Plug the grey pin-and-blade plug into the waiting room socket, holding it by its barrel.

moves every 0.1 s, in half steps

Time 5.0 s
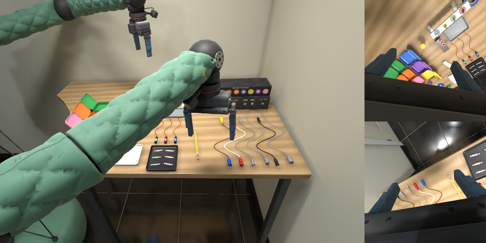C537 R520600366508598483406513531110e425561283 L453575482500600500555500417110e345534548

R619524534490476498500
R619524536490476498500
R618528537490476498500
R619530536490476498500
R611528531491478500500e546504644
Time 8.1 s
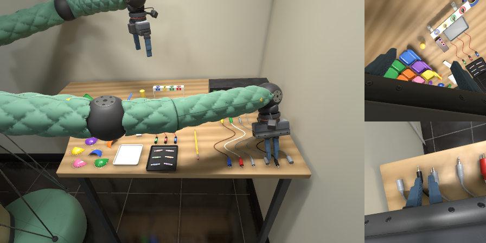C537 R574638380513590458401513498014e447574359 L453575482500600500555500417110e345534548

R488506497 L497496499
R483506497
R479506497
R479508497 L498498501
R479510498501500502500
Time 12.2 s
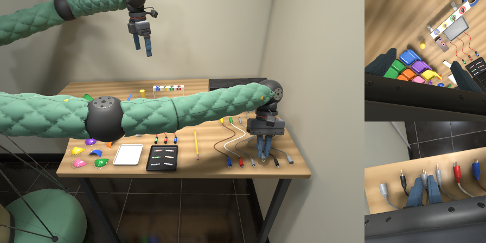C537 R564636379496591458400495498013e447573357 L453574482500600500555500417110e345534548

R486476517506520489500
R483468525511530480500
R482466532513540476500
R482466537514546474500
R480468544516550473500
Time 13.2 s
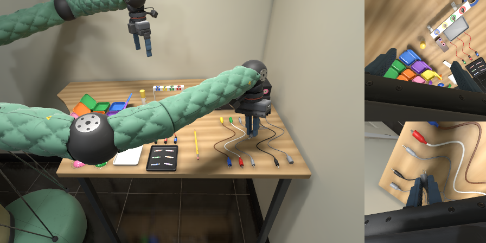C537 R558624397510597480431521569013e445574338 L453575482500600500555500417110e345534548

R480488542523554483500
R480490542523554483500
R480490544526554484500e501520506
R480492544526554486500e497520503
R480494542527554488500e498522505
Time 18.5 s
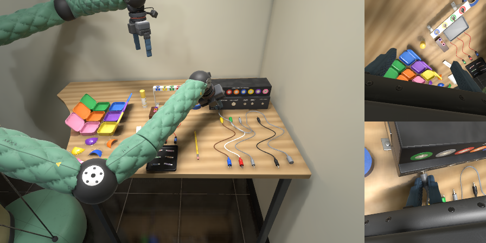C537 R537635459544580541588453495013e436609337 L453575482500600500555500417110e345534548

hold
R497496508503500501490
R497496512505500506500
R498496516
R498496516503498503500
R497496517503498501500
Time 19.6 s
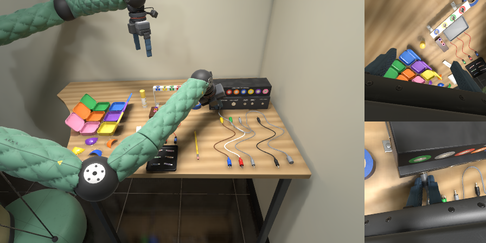C537 R537635461541581541590457495013e437609339 L453574482500600500555500417110e345534548

hold
L497498499
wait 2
R495496518 L496496502
R495496518
hold
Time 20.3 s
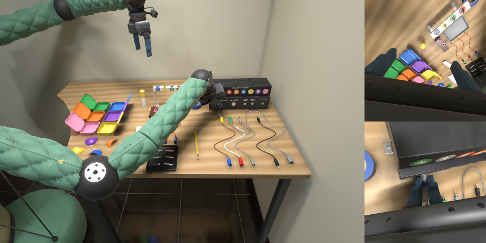C537 R537635461541581541590457495013e437609340 L453574482500600500555500417110e345534548

R497496499502500499500
hold
R497496497504498500500
R497494497
R497494493
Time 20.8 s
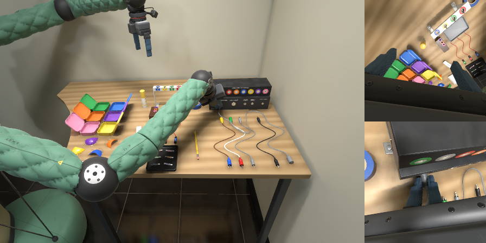C537 R537635461541581542590457495013e437609339 L453575482500600500555500417110e345534548

hold
R497494493
hold
hold
R497494499500500500500
hold
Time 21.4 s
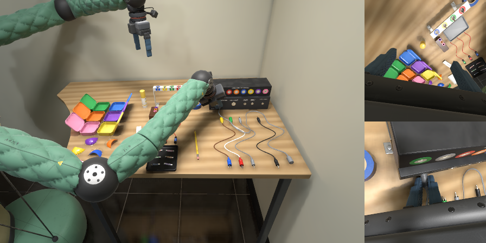C537 R537635461541580543590457495013e436609339 L453574482500600500555500417110e345534547

R496494502
hold
R497494499500500500519
hold
R497496497
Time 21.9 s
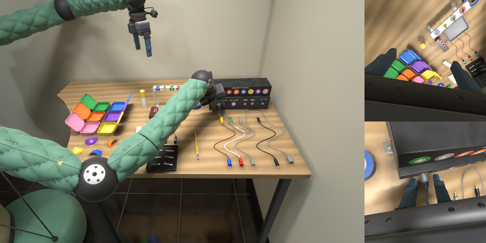C537 R537634461541580543590457495032e436609339 L453574482500600500555500417110e345534548

R496498500
R493490494 L497498499
R489470481501502502500
R483450464500502504500
R481432447501500506500
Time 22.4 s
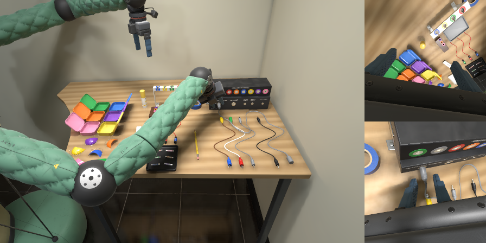C537 R535628456540581543591459495032e436608335 L453575482500600500555500417110e345534548

R482424440500500511500
R487422433500500515500e507466473 L496496502
R491428441500500515500e509466481
R495444454500500511500
R496466471499500507500
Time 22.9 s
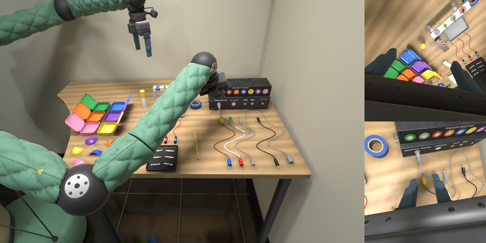C537 R533612442531585543595468494032e437600325 L453574482500600500555500417110e345534548

R497484488500500504500
L496496502
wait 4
R498496501
hold
L497498499
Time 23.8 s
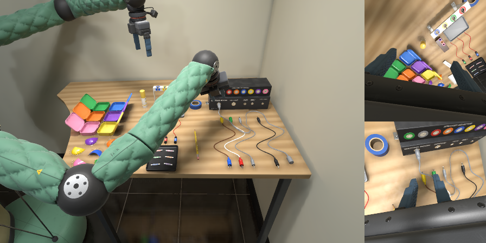C537 R533612441530585543595469494032e437599324 L453574482500600500555500417110e345534548

L497498499
hold
hold
hold
hold
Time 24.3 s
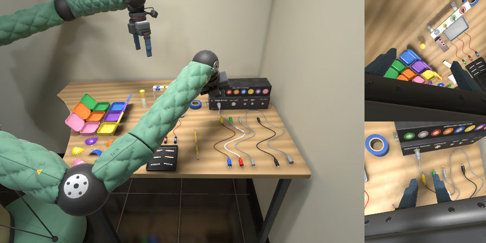C537 R533612441530585543595469494032e437599324 L453575482500600500555500417110e345534548

hold
hold
hold
hold
hold
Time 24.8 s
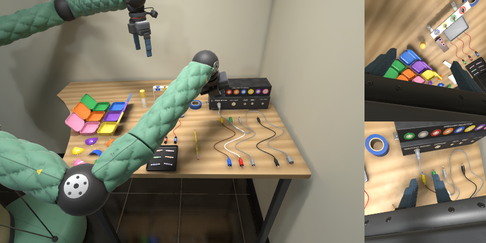C537 R533612441530585543595469494032e437599324 L453575482500600500555500417110e345534548

done
